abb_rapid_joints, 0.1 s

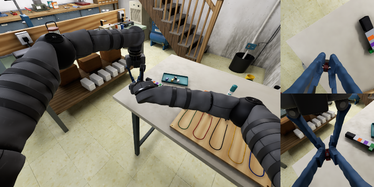R joints 74 12 -88 99 41 -84 -79, 643 112 101, 81 28 -51, 33 -94 1, 10. L joints 101 13 -113 54 142 -97 -95, 672 122 94, -3 -1 -100, 32 -95 0, 10. Camera 101 12 551, 71 11 -69, 15 -99 0
T_ROB_R: MoveAbsJ [73.5,12.2,-88.3,98.9,41.2,-84.3,-79.0], vmax, fine, tool0;
T_ROB_R: g_MoveTo 10.2;
T_ROB_L: MoveAbsJ [100.7,13.5,-113.2,54.4,141.7,-97.0,-95.1], vmax, fine, tool0;
T_ROB_L: g_MoveTo 10.3;

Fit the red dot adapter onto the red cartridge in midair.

T_ROB_R: MoveAbsJ [73.2,12.4,-88.4,99.3,40.5,-84.7,-78.4], vmax, fine, tool0;
T_ROB_R: g_MoveTo 0.4;
T_ROB_L: MoveAbsJ [100.7,13.5,-113.2,54.8,142.0,-97.1,-95.0], vmax, fine, tool0;
T_ROB_L: g_MoveTo 0.4;
